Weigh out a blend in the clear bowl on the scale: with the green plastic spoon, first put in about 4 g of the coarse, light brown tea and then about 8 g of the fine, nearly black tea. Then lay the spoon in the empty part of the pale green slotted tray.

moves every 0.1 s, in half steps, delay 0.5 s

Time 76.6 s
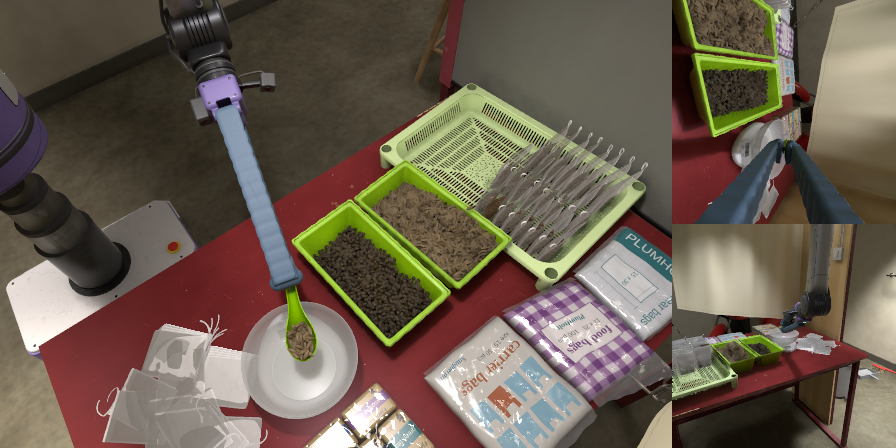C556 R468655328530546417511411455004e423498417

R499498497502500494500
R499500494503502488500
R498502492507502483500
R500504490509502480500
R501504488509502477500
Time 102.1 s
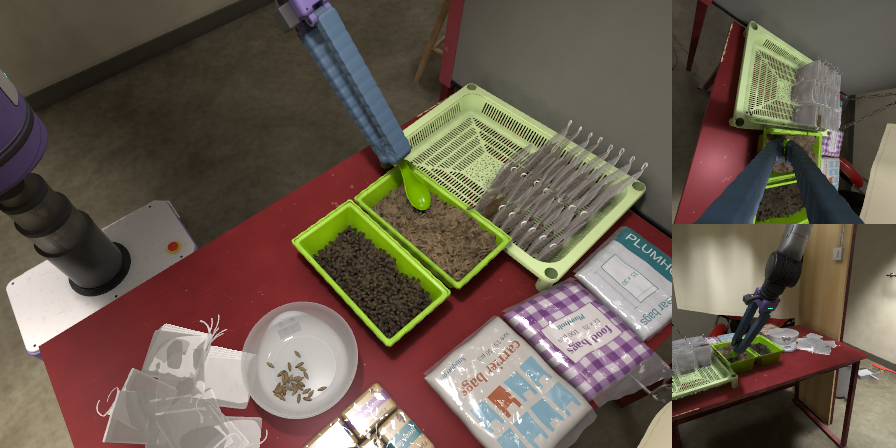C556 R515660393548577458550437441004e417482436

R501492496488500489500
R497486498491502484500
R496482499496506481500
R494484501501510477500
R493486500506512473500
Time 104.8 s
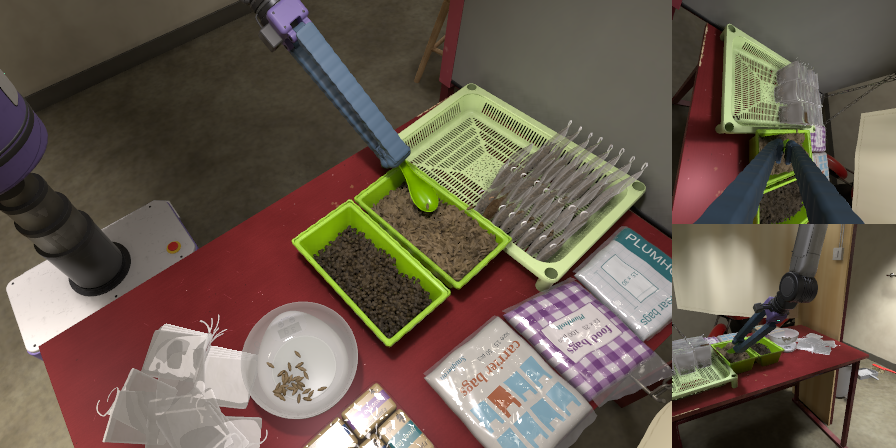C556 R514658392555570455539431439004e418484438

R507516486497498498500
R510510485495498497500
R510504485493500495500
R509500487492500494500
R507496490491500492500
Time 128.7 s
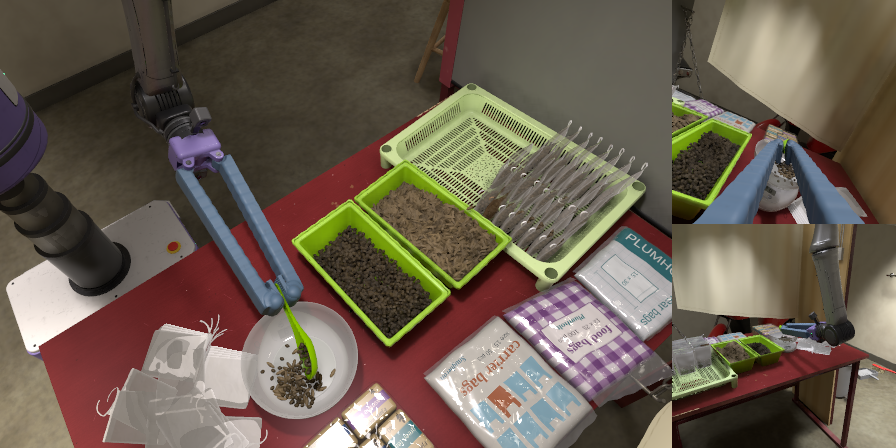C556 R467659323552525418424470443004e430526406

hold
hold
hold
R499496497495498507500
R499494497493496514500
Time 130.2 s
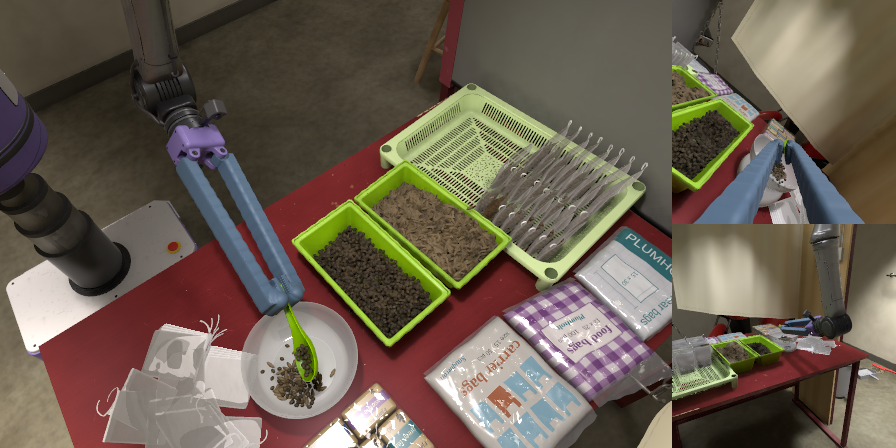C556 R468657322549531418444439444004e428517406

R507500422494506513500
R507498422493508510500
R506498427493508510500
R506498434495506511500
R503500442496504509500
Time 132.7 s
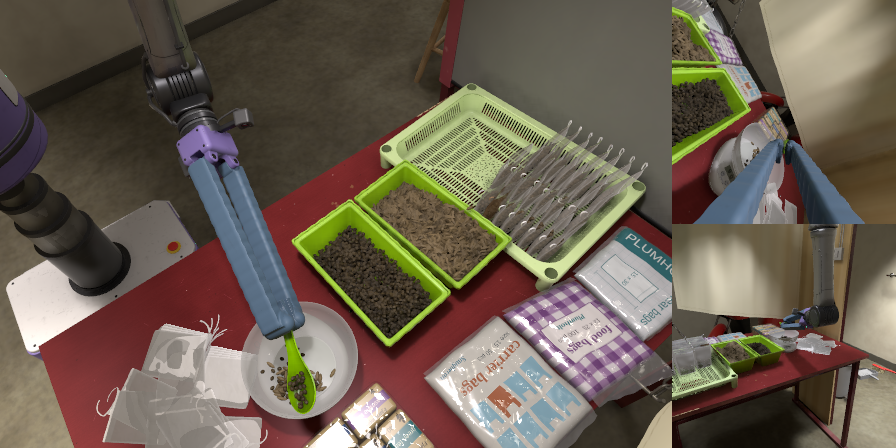C556 R469655316542535416464422449004e426509404

R500506500513512456500
R500504500513510453500
R498504499513510453500
R498504499513510453500
R498504499513512456500
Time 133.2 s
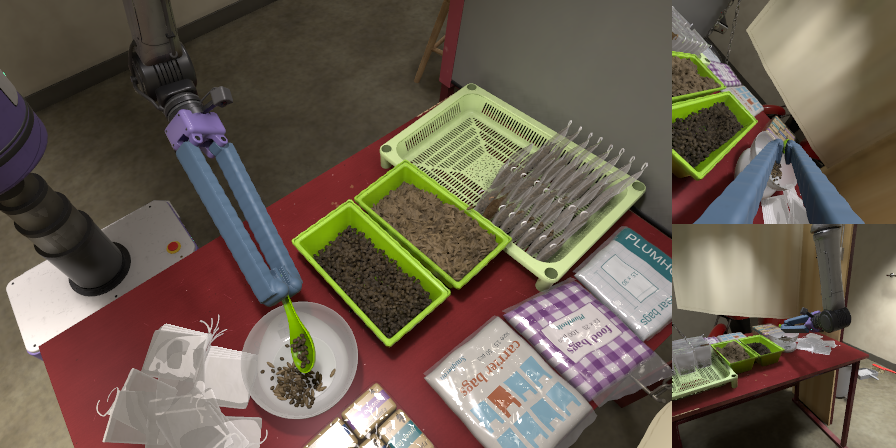C556 R467656325548532418444440444004e428514409

R499504497513512456500
R499504497514512454500
R499504497513510453500
R498504499513510456500
R500504500511508459500
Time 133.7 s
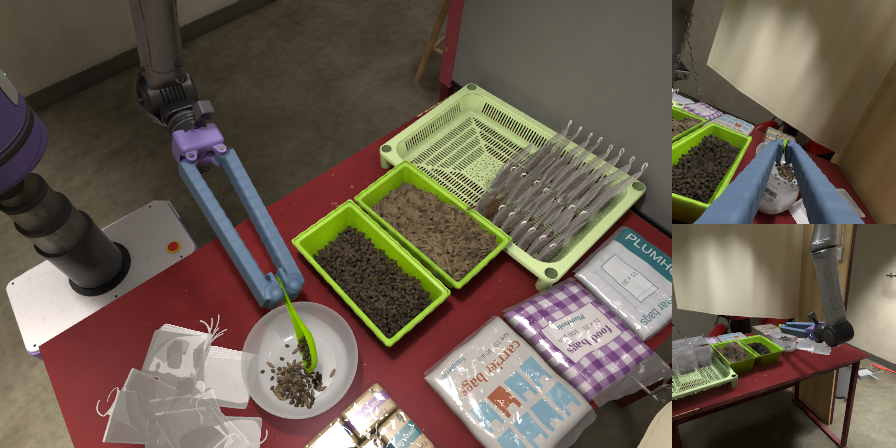C556 R468658325550521416419477446004e431528410

R500504500511508466500
R501500498507506478500
R499496494
R501490484498498511500
R504484473492494526500
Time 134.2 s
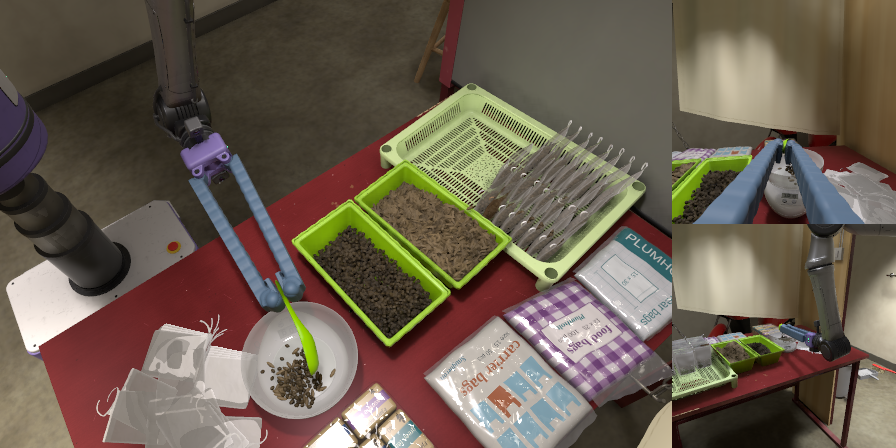C556 R468660325549511413413520454004e433540414

R503480463490494536500
R503480456488494543500
R503486446488494545500
R504490437488494545500
R506494431489496548500
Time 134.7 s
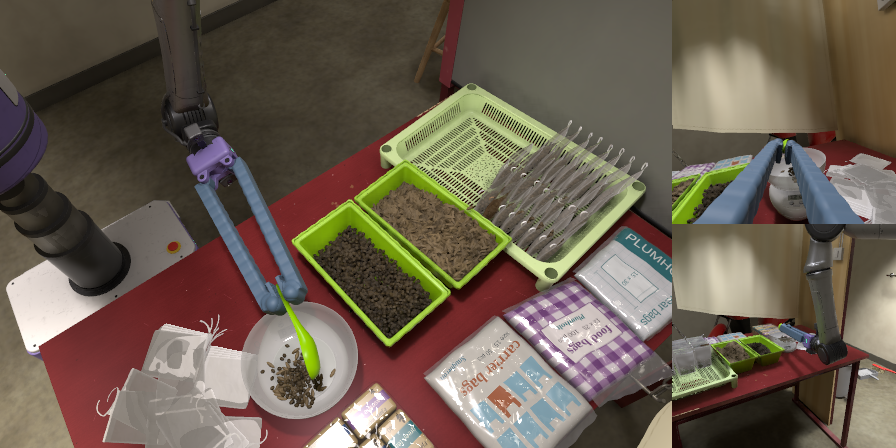C556 R469658321548512413413517454004e433539411

R505496429490496546500
R503498432491498545500
R502498436493498542500
R503498446493498534500
R501500460496498527500
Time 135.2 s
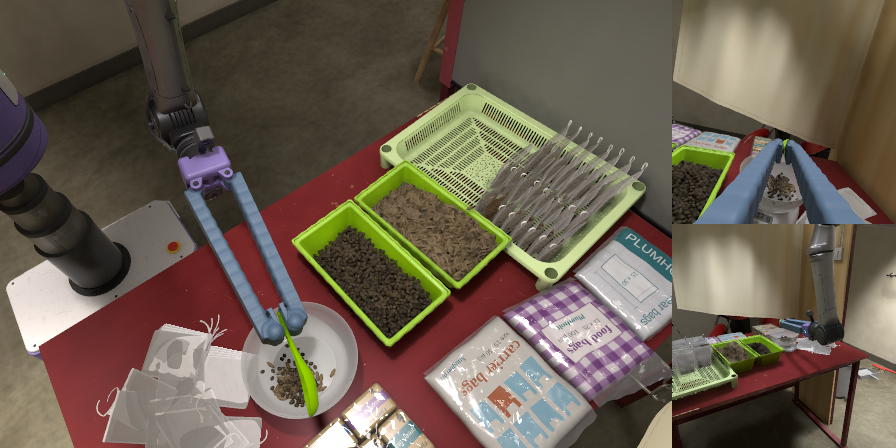C556 R470656306545520413416477451004e428526396

R501498477497498515500
hold
hold
hold
R505494525503494499500
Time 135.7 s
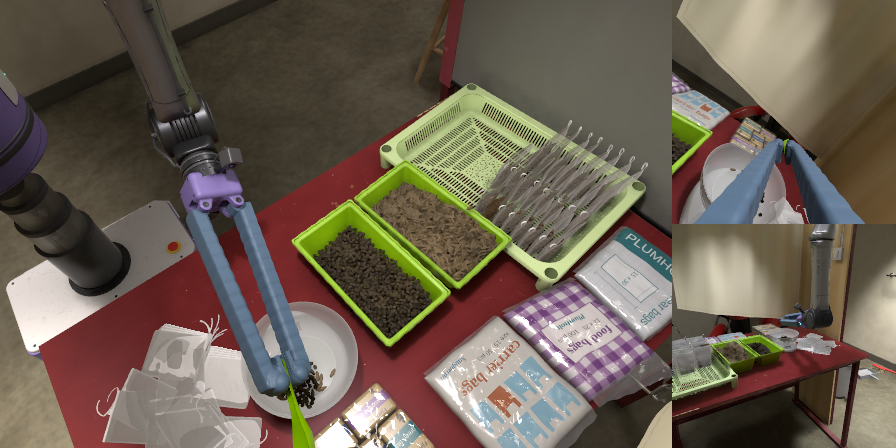C556 R471656291538529412430447452004e423517385

R510490553506490499500
R514486575506486499500
R519484586506482499500
R523482598508478498500
R522482602509478497500
R525482605509476497500
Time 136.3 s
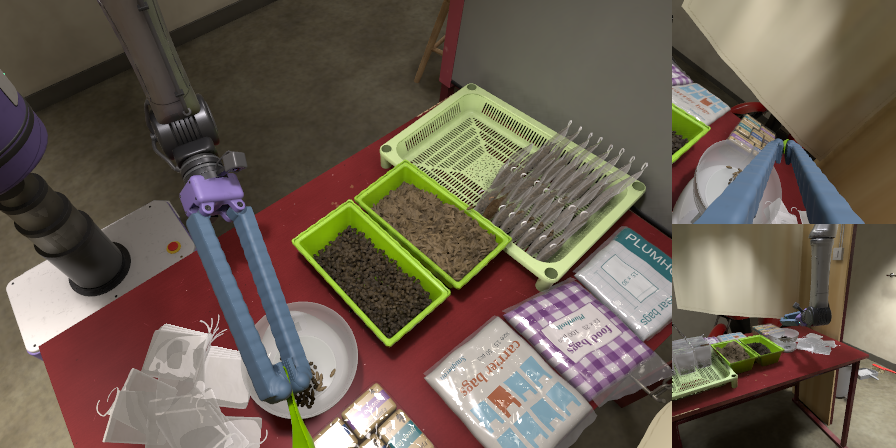C556 R472655293541530414433446449004e422514387

R527484606508476498500
R527484606508476498500
R528484604510476500500
R531490604511474498500
R530492601511474498500
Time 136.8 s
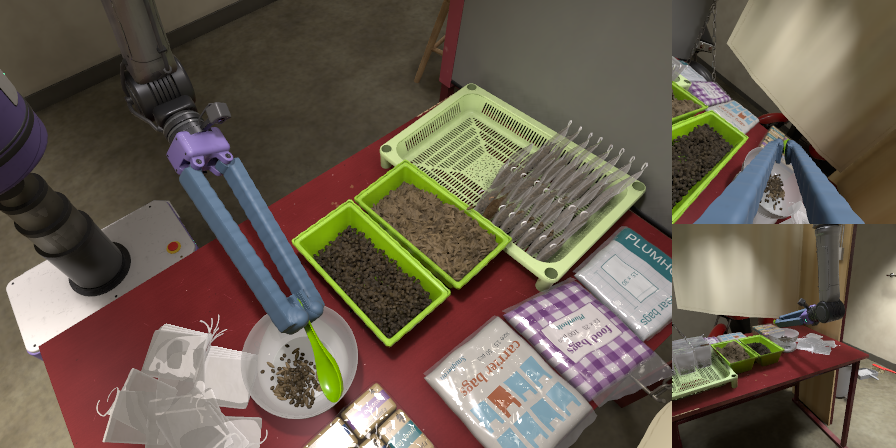C556 R478651322557536426444451433004e423505398

R534496599511472498500
R534496599510472500500
R535496597510472500500
R537496598511472498500
R539498599511472498500
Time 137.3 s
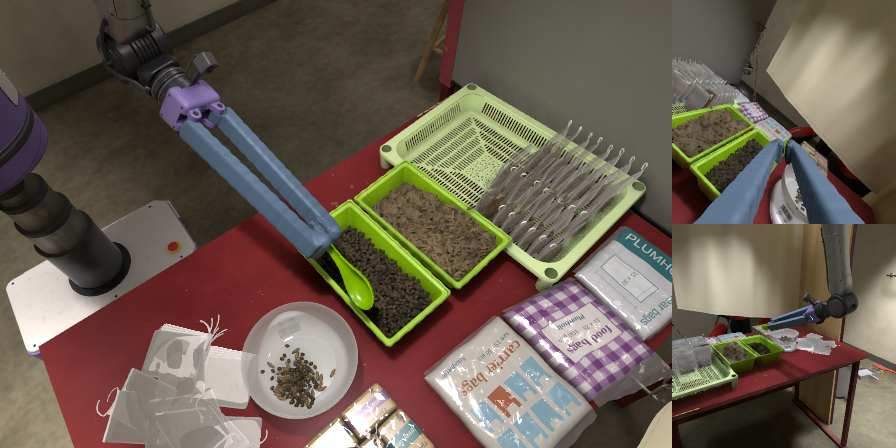C556 R485648348570540442458457420004e422497407

R538498596510472500500
R543500590510472500500
R547504583510474500500
R556506574510474500500
R561508566508476498500
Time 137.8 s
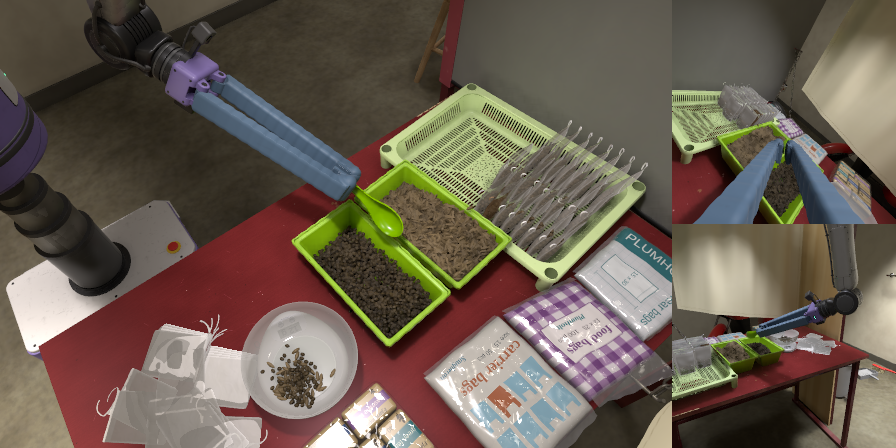C556 R495648375582544463478465409004e421494412

R568510561508476498500
R569512559507478497500
R570514557506478499500
R570514557506478499500
R569514555507480500500
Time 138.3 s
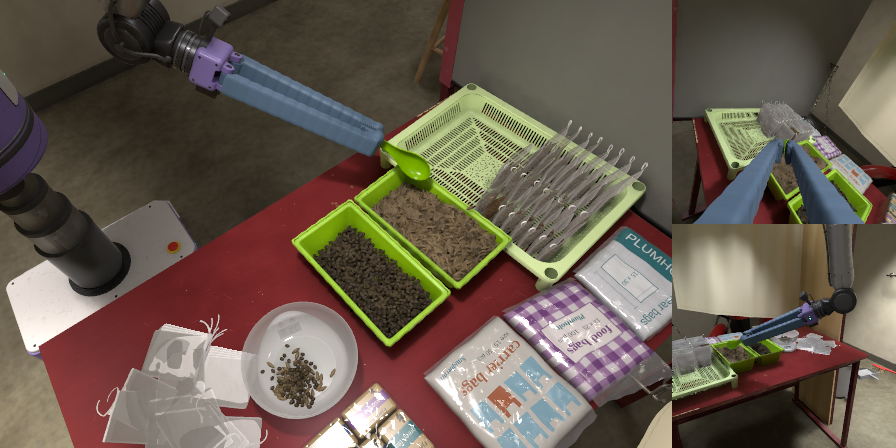C556 R508650398588545486499472404004e421494412

R565518550506480499500
R557526537505482496500
R545534523505486496500
R534544511505490493500
R525548503505492493500
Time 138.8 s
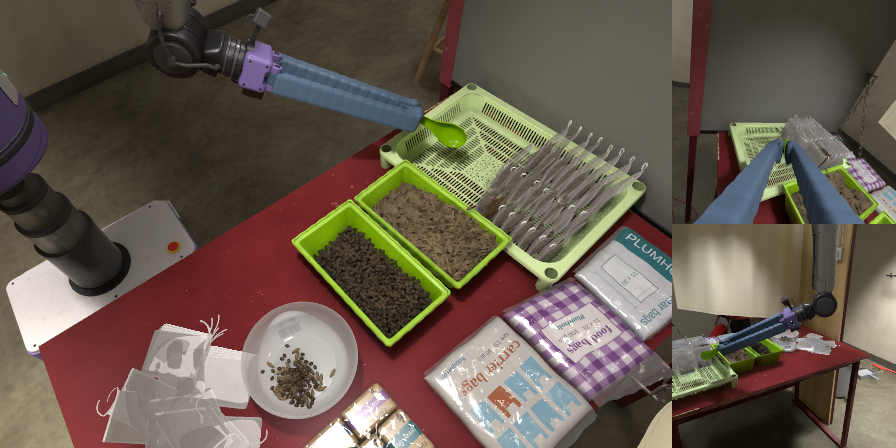C556 R529655417589545507518478404004e423499411

R519548496503494492500
R515542496502496494500
R508530498
R506522499499500497500
R503514499
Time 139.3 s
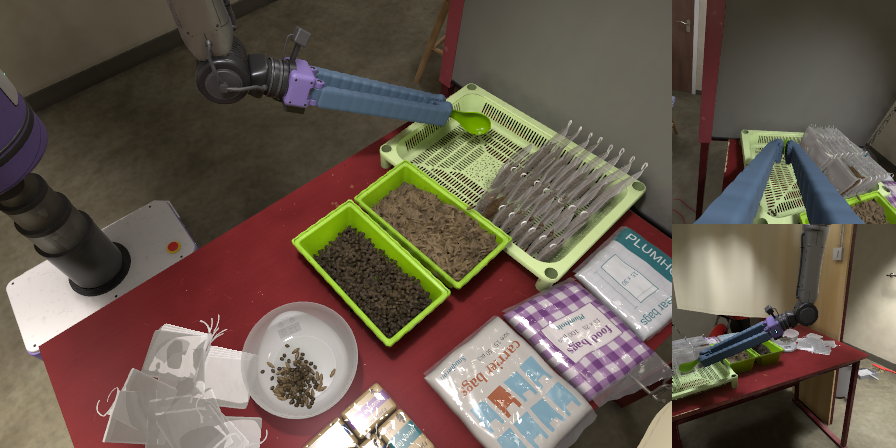C556 R540664423589541518528480406004e428515406

R501508498499500497500
R500502500
hold
R498498499
hold
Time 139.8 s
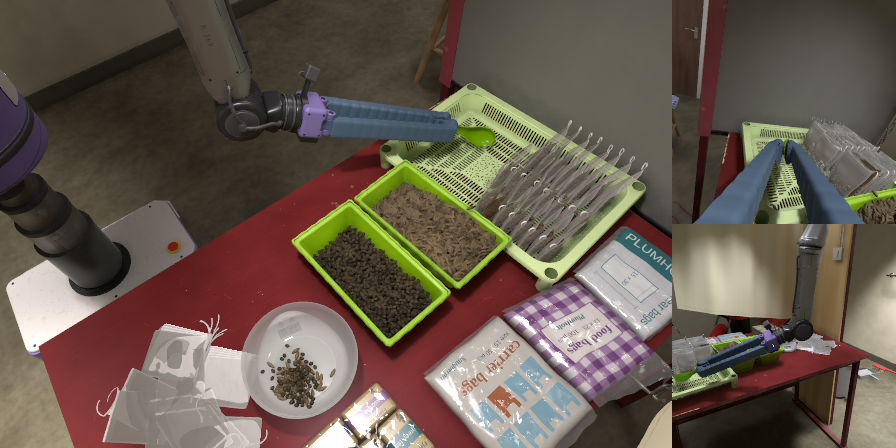C556 R543674423590538521530480407004e430528404

R498498499500500500532
hold
hold
hold
hold
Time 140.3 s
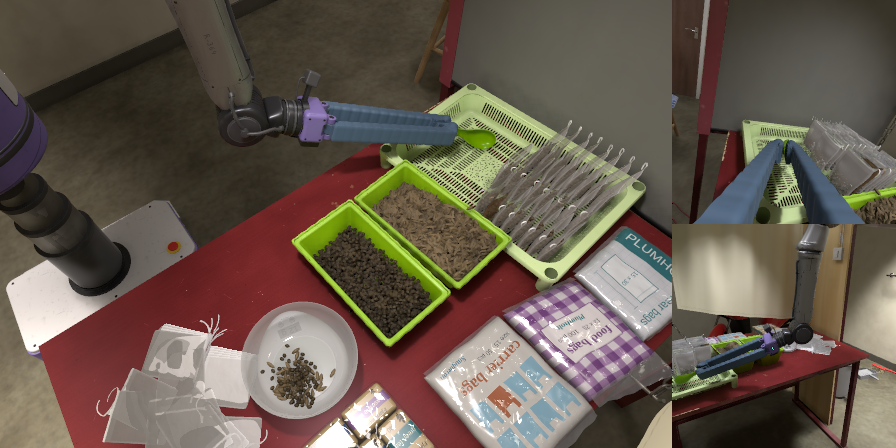C556 R543675423591537521530480407004e430529404

hold
R498496499
R488492497
R477488494
R467482492
R462478491
R460470492501500503500
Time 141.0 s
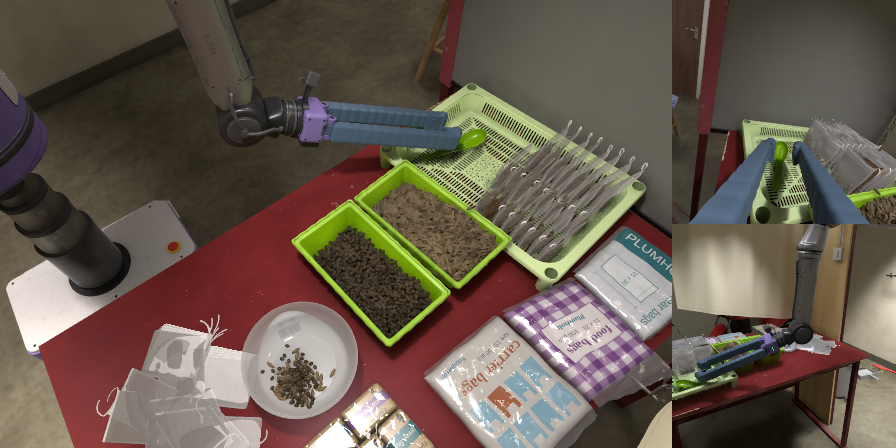C556 R543675423590537521530480407038e430529404

R458462493499500504500
R455446498499500509500
R459434503498500513500
R459424506496498517500
R461422507495498518500
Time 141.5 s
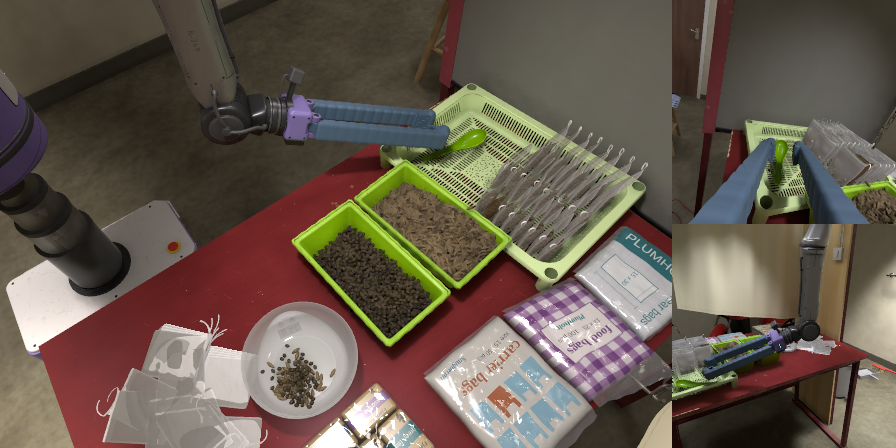C556 R535671421590538521530480407038e429523401

R464424507496500519500
R467430506498500518500
R471442504497498515500
R476454503498498511500
R488472504
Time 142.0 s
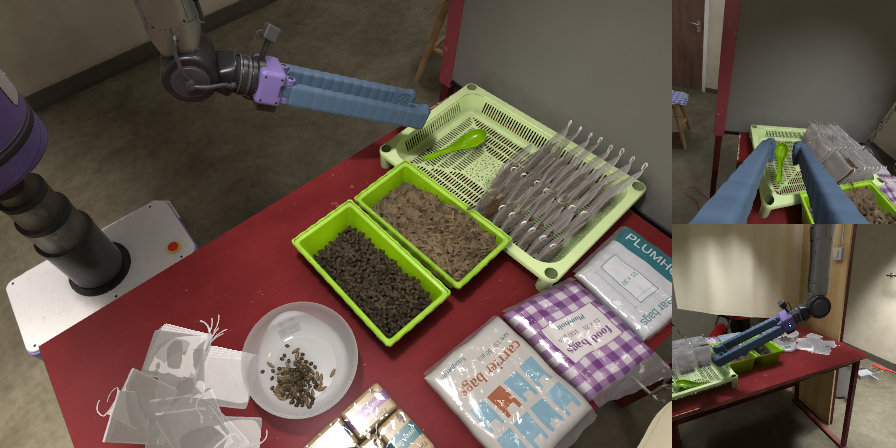C556 R524654422585548519532481407038e420495404

R496490502501500503500
hold
R500496500
hold
hold
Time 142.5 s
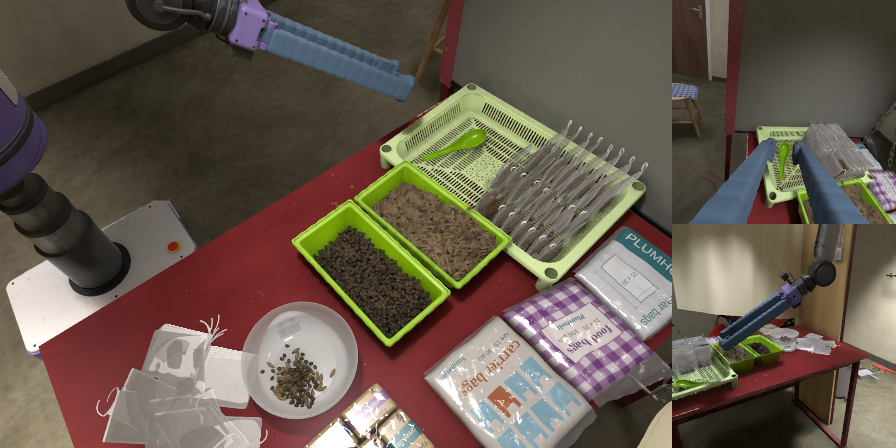C556 R517640423579558518534483408038e409473408

R501496498
R501496498
hold
hold
hold
hold
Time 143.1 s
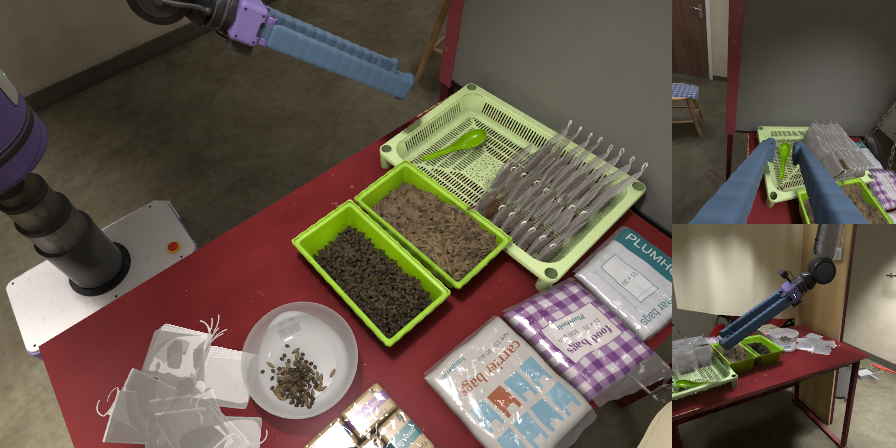C556 R517640423579558518534483408038e409473408

hold
hold
hold
hold
hold
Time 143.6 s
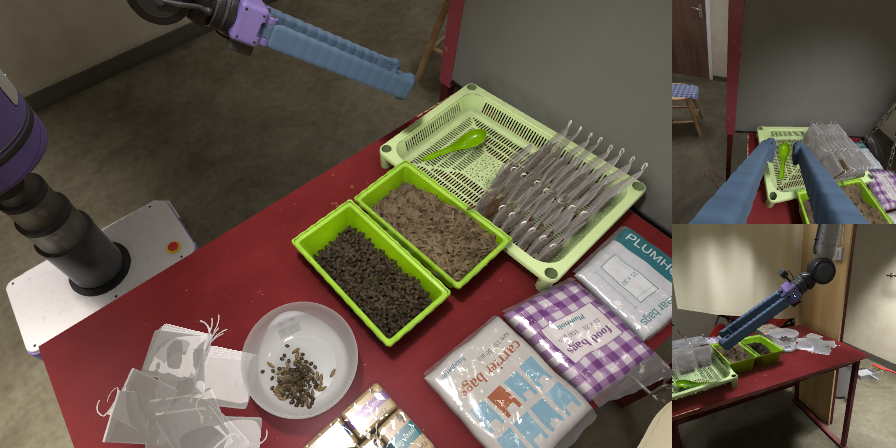C556 R517640423579558518534483408038e409473408

hold
hold
hold
hold
hold
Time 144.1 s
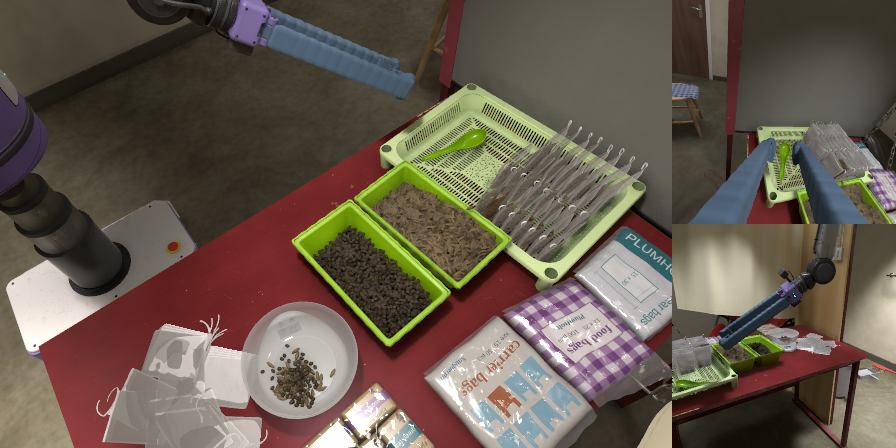C556 R517640423579558518534483408038e409473408

done
